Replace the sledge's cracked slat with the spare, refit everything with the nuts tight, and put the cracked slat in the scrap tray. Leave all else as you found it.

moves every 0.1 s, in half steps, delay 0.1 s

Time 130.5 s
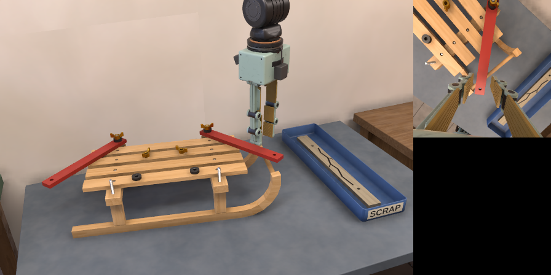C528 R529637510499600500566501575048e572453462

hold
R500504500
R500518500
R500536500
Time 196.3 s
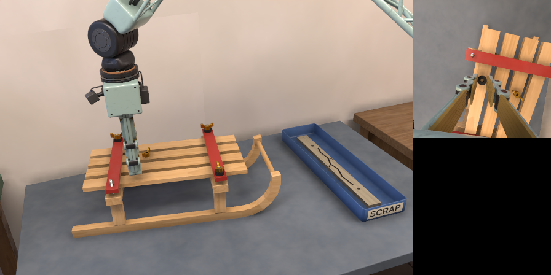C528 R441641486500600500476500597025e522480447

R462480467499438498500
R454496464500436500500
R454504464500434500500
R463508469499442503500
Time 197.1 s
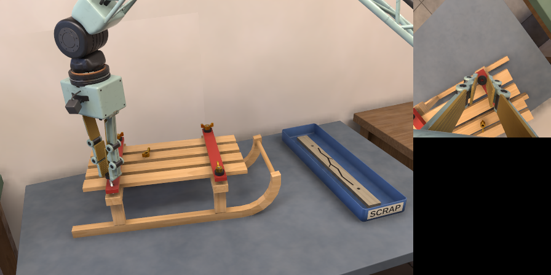C528 R428638475501600500414500551025e515483440

hold
R500506500
R502512499
R500516500
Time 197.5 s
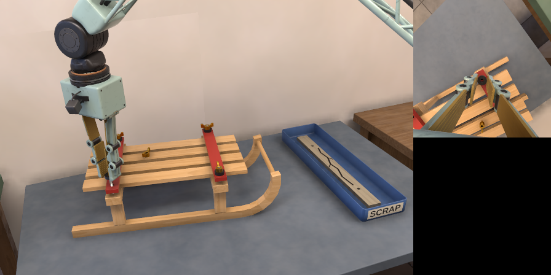C528 R428639475500600500414500551025e515484440

R500514500
R500516500
R500518500
R500518500
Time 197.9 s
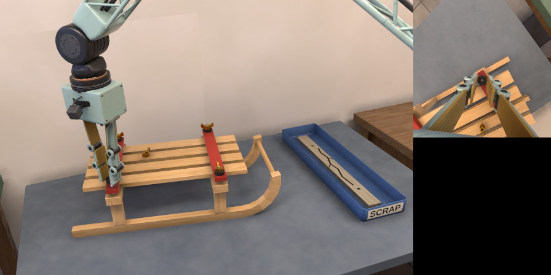C528 R428642475501600500414500551025e514485440

R500516500
hold
R500504500
hold
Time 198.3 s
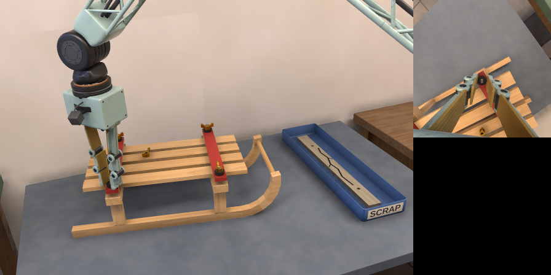C528 R428645475500600500414500551025e513487441

hold
R500502500500500500517
hold
hold
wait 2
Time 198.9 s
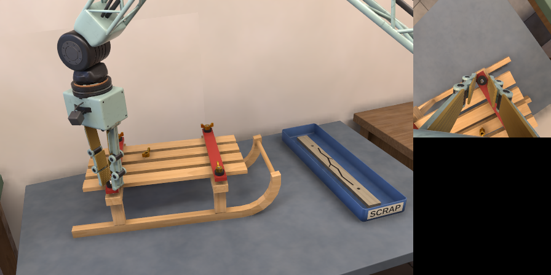C528 R428645475500600500414500551039e513487441

hold
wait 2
R500478500500500500506
R501460504500498500500
R510458520
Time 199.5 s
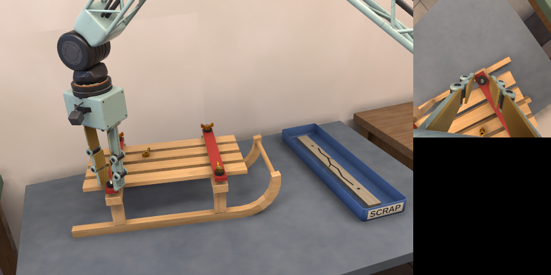C528 R428644475500600500414500551042e513486440

R517474541500496500500
R528488569500492500500
R538492590500488500500
R544498605500488500500
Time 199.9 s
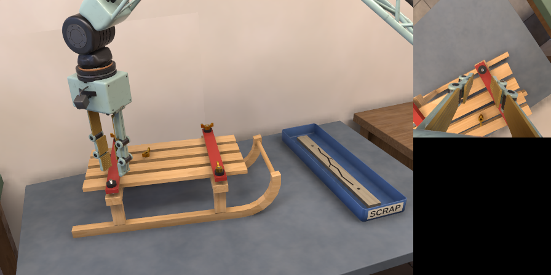C528 R431637483500600500412500548048e518483444

R544500605500490500500
R542502600500490500500
R539504594502490499500
R532508574502492499500
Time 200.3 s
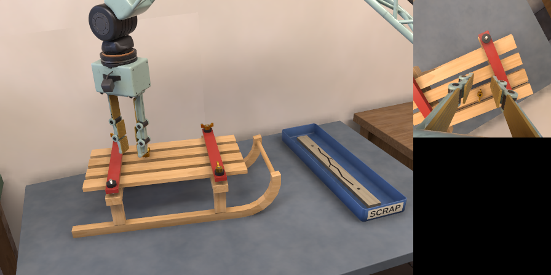C528 R440637504500600499409500541048e523484456

R521510550502494499500
R510508526
hold
hold
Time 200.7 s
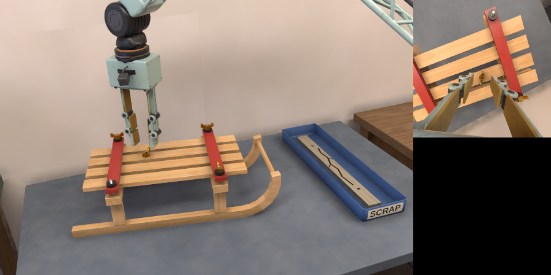C528 R445639516500600499407500536048e525486464

hold
R500524500502500499500
R499544498
R499550498
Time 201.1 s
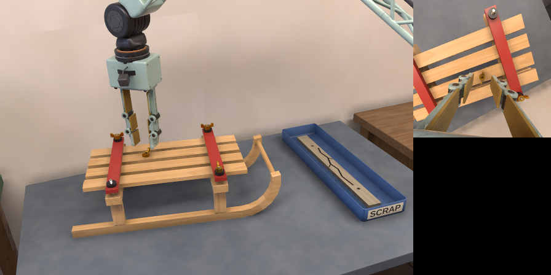C528 R445640516500600500407500537048e525487463

R499534498
R500514500
hold
R500500500
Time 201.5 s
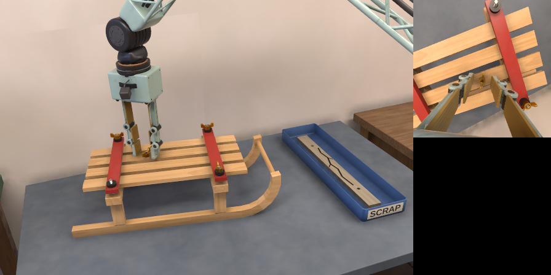C528 R445648516500600500407500536048e522491465

R500500500500500500460
R500502500500500500460
R500500500500500500460
R500500500500500500460
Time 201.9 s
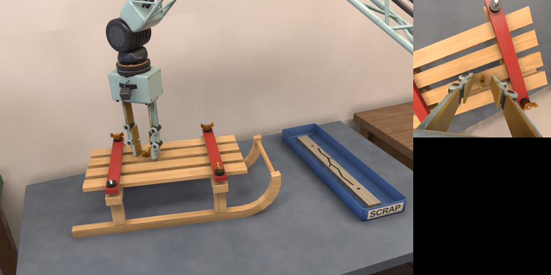C528 R445648516500600500407500536043e522491465

R500500500500500500471
hold
hold
hold
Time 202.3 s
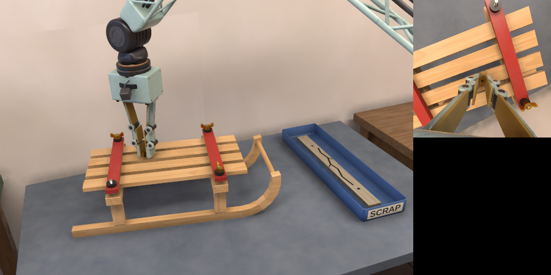C528 R445648516500600500407500536017e522490465

R499480498500494500500
R498462494500486500500
R493452481500472500500
R486462467502458499500
